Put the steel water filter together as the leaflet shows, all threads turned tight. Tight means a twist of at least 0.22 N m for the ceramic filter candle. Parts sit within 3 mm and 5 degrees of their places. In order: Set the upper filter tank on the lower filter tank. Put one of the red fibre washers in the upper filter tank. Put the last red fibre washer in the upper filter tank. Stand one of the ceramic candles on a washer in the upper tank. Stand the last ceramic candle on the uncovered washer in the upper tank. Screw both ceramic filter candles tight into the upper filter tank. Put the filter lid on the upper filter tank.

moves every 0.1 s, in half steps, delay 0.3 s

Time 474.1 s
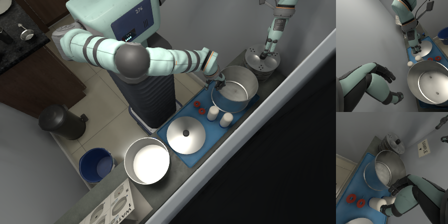C568 R535685356479596480594525524034t513515605i518562606m504562605e468597329 L585655381508600500531498595035t513484604i518438605m504435605e563622469

R524508513508484491500i500502500 L509592506507562493500t499503501i500496501m500500501
R518506510508488491500t499497501 L507578504506552494500
R513502507506492494500m500501500 L506554503504538496500
R507500504504494496500 L501532501504524496500t500502500
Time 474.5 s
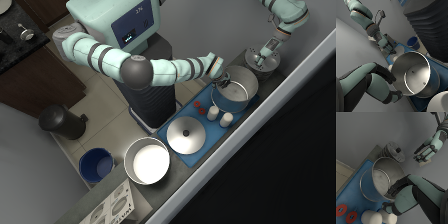C568 R543688359488598485591517538025t513521604i518557605m504559605e469606326 L589679382511599499574492566025t513479604i518442605m504439604e564635458

R500500503 L499512501
L496500501501502499500
R496496501499500499500
hold
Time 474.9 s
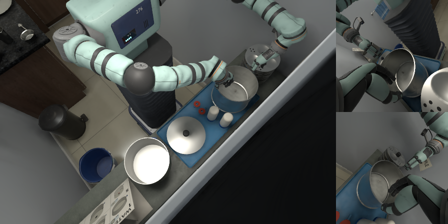C568 R546690360492599489589512544029t513518605i518560605m504560605e469612325 L590690382513599499588489545029t513482604i518439605m504440605e563641449

hold
hold
hold
L496494499
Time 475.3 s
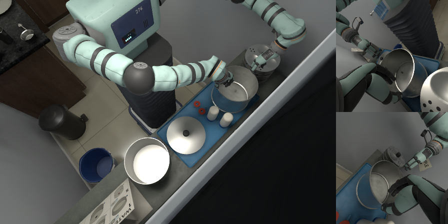C568 R546690360492599488589512544030t513518605i518561605m504560605e469612325 L590690382513599499589488545030t513482604i518439605m504440605e563642449

L494492500
hold
hold
hold
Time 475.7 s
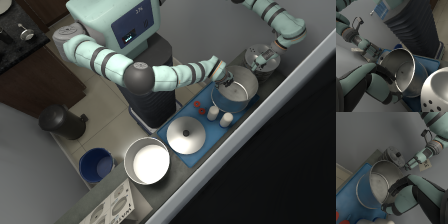C568 R546690360492599488589512544030t513518605i518561605m504560605e469612325 L590690382513599499589488545030t513482604i518439605m504440605e563642449

R497510500 L497508500
R497526500 L497524500
R497542500 L497542500
R499554501e510538513 L497552500
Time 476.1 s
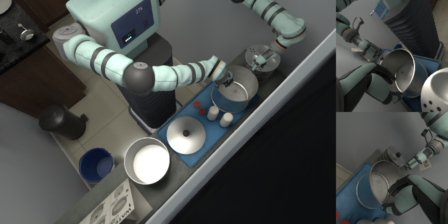C568 R546690360492599488589512544030t513518605i518561605m504560605e469612325 L590690382513599499588488545030t513482604i518439605m504440605e563641449

R499554501 L497552500
R496548501 L499546501
R496532501 L496530501
R496516501 L494516500
